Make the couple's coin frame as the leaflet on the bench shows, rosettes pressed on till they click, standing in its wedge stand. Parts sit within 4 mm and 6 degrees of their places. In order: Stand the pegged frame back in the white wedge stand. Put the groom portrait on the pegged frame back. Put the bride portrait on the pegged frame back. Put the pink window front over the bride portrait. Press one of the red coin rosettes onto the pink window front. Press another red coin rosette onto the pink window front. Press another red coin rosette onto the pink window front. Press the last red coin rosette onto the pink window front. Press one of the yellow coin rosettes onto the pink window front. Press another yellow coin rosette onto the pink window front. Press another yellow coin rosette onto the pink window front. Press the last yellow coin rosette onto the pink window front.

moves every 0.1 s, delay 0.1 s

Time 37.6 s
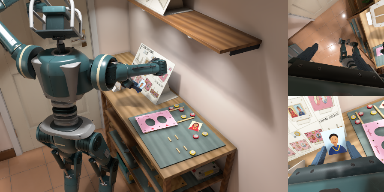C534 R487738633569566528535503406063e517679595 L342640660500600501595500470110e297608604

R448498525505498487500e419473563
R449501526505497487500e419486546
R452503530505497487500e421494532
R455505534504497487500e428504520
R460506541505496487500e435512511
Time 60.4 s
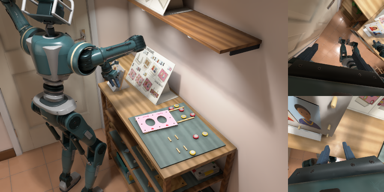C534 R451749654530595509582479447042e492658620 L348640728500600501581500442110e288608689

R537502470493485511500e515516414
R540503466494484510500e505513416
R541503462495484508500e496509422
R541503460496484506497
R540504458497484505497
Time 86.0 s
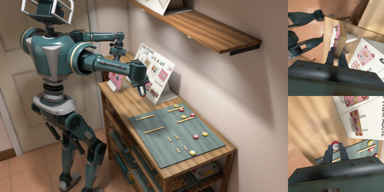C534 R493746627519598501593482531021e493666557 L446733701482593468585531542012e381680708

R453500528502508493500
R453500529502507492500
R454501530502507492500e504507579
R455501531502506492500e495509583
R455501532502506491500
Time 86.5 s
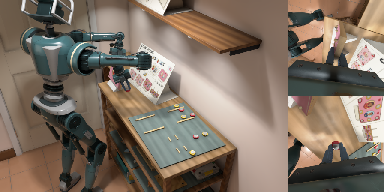C534 R468746641533594500593467517021e499667590 L446733701482593468585531542012e381680708

R456502533502505490500
R457503534503503490500
R458504536503502489500e456511574
R459504537504502488500e445496574
R460504539505501486500e436484570
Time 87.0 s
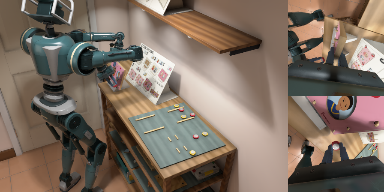C534 R445747658550587501586450508021e484675632 L446733701482593468585531542012e381680708

R463504541506499485500e433489557
R466505543507497485500e434500543
R471506542507496485500
R479507540508494484500
R485507539509493484500e456518512
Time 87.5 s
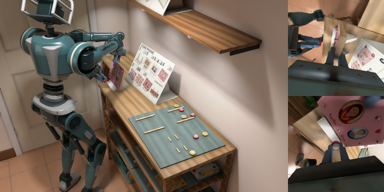C534 R426749679572569511569428502021e450674659 L446733701482593468585531542012e382680708

R491507537510492485500e465519506
R497507533510491486500e476522501
R503507530511490487500e485522498
R507507527510490488500e490519497
R508505521508491491500e495514497
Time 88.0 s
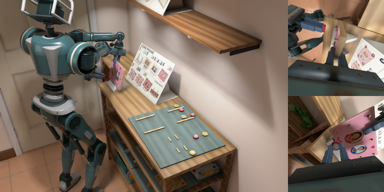C534 R421753697584544532548412495021e433684662 L446733701482593468585531542012e382680708

R506504513505493494500e500510497
R504503506
R502502502
R501500501500500500500
hold
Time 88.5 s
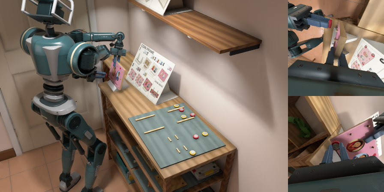C534 R423754703584533543540409492021e432688661 L446733701482593468585531542012e381680708

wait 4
R505502502
R509504504e507505497
R511505506e509507496
R511504506500500501500e510507496
R509503505e508505497
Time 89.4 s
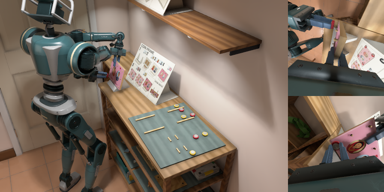C534 R426755705584532543540409491021e434690660 L446733701482593468585531542012e382680708

R508503503e507505497
R504502502500500500500
hold
hold
hold
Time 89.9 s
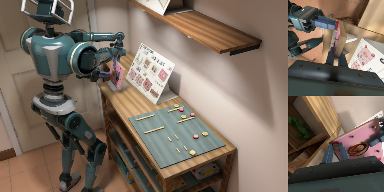C534 R429756706584533543540409491021e437691659 L446733701482593468585531542012e382680708

hold
hold
R501501500
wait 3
R503502501
R506503503e504506497
R510505505e507508495
R514506506e509507495
R515506506e510506495
R515507506e509506495
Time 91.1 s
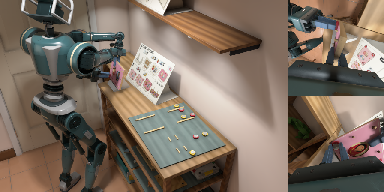C534 R430756707584532543540409491021e438694657 L446733701483593468586530541012e382680708

R513507505e509506495
R511507504e508506495
R506505501e508507495
R501503499e506509494
R497501497
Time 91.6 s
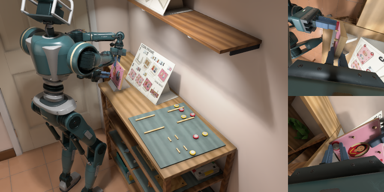C534 R431756707585531543539408490021e440697656 L447733701483594469586529541012e382680708

R493500495
R494500496
L498508500
hold
hold
hold
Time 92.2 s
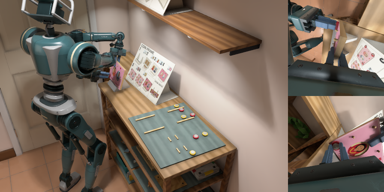C534 R430756706584533543540409491021e441698655 L447733700483593468585531543012e381680708

R497500499500500500510
R497500499500500500505
hold
hold
hold
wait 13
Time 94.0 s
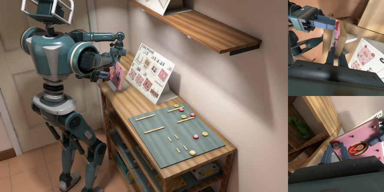C534 R429756706584533543540409491026e440698655 L447733700483593468585531543012e382680708

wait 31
R495498498
R490494495499501502500
R489483492499502506500e503485507
R493472489499504510500e509464513
R499463485499506513500e518452512
R506460481499508516500e527451505
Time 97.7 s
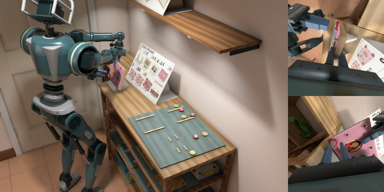C534 R425749702583540540547412491026e442692657 L447733700483593468585531543012e382680708

R513460478499509518500e534454497
R519461475499510518500e540448490
R525465471499509518500e542446482 Le499505500
R530468469499509518500e546445472
R534473467500510517500e548459462
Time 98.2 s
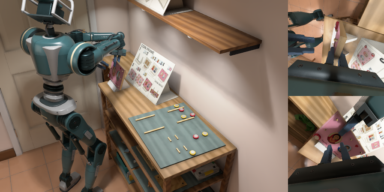C534 R432729690571564528569430484026e460665655 L447733700483593468585531543012e382680708

R538477466500510517500e553473450
R541482465500509516500e552485441
R543485466500508514500e548490434
R545489466500508513500e541494428
R545492467500508513500
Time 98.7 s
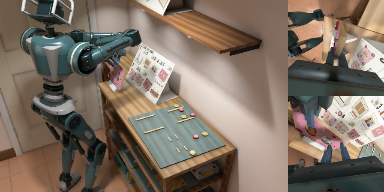C534 R451718673554582518583452472026e486652629 L447733700483593468585531543012e381681708

R546496466499508512500
R546498467499507511500
R547500468500507510500
R547502469500507510500
R548505468499507509500
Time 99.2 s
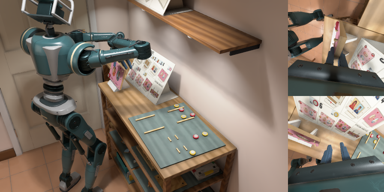C534 R475715656537592512587470461026e498654589 L447733700483593468585531543012e381681708

R547507469499507509500
R547510469499507508500
R546511470500507508500
R546513471499507507500
R547515472499506507500
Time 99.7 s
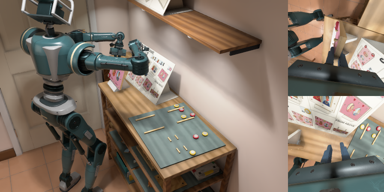C534 R500719640522597508586484451026e494662561 L447733700483593468585531543012e381681708

R546517473499506507500
R546520473499507506500
R545522474499507505500
R544524475499506505500e502500504
R544527476499506505500e505498510 Le499502501
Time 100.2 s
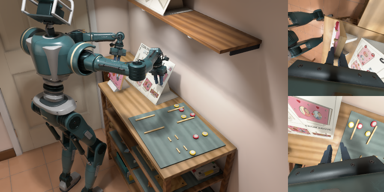C534 R524728626511599504580494441026e491664554 L447733700483593468585531543012e381681708

R543529479499507505500
R542532480499507504500
R539535481498507503500
R536539484498507503500
R533540488499507502500
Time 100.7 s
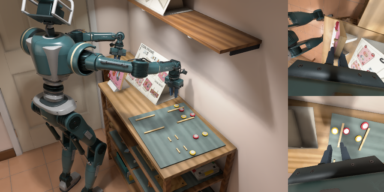C534 R546744614502600502573499432026e495665563 L447733700483593468585531543012e381680708

R524533492499505501500
R515524496499504500500
R507513499
hold
R500501501500500500500
